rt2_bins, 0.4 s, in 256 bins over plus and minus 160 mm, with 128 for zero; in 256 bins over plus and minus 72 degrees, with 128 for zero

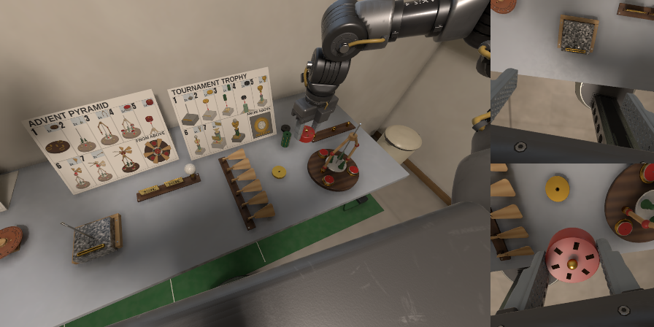R 488 -330 1036, 0 0 -100, 16 -99 0, 51. L 471 422 1249, 0 0 -100, 0 -100 0, 110. Base. Head -17 54. Camera 120 -22 1491, 56 -17 -81, -30 -96 0

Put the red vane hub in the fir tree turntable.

0 133 46 149 128 128 110 160 128 128 128 128 128 128 0 128 128 128 128 128
